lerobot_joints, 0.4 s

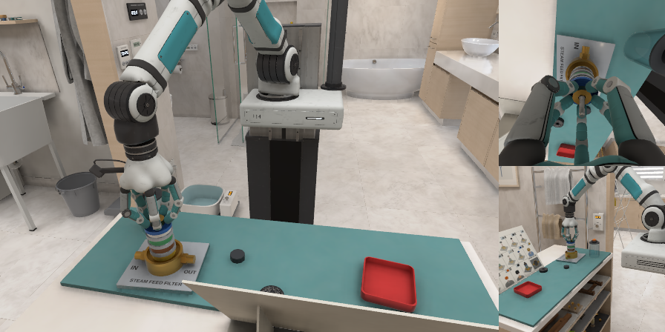R joints 17 40 88 0 53 -156, 635 -179 152, 0 0 -100, -75 66 0, 30, tips 0 -23 146, 22 -7 146, 14 18 146, -14 19 146, -21 -7 146. Torso joints 753. Base. Camera 1131 152 553, -86 -21 -46, -22 98 -4
{"j1.pos": 17.4, "j2.pos": 39.5, "j3.pos": 87.7, "j4.pos": 0.2, "j5.pos": 52.7, "j6.pos": -156.1, "grip.pos": 19, "thumb_x.pos": 0.0, "thumb_y.pos": -23.0, "thumb_z.pos": 146.0, "index_x.pos": 21.9, "index_y.pos": -6.8, "index_z.pos": 145.8, "middle_x.pos": 14.0, "middle_y.pos": 18.4, "middle_z.pos": 146.3, "ring_x.pos": -14.0, "ring_y.pos": 18.6, "ring_z.pos": 146.0, "little_x.pos": -21.5, "little_y.pos": -6.7, "little_z.pos": 145.7, "t1.pos": 753.1, "forward.pos": 0.0, "left.pos": 0.0, "turn_left.pos": 0.0}

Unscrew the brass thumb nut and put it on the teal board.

{"j1.pos": 17.4, "j2.pos": 39.5, "j3.pos": 87.7, "j4.pos": 0.1, "j5.pos": 52.8, "j6.pos": -127.9, "grip.pos": 24, "thumb_x.pos": 0.0, "thumb_y.pos": -27.0, "thumb_z.pos": 146.0, "index_x.pos": 25.0, "index_y.pos": -8.6, "index_z.pos": 145.3, "middle_x.pos": 16.6, "middle_y.pos": 21.4, "middle_z.pos": 145.9, "ring_x.pos": -16.0, "ring_y.pos": 22.6, "ring_z.pos": 146.0, "little_x.pos": -25.5, "little_y.pos": -7.7, "little_z.pos": 145.7, "t1.pos": 753.1, "forward.pos": 0.0, "left.pos": 0.0, "turn_left.pos": 0.0}
